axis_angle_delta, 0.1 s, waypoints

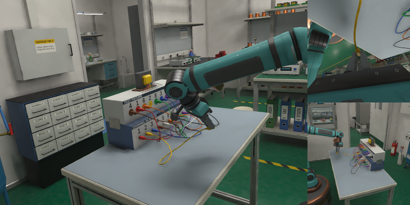R 446 22 129, -22 -55 -81, 93 -37 0, 12. Camera -41 804 481, 68 -68 -26, -72 -69 -9

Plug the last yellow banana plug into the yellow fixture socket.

position: 2.8 -1.0 4.9; rotation: 0.00 -0.01 1.00 30.3; gripper: 0.0
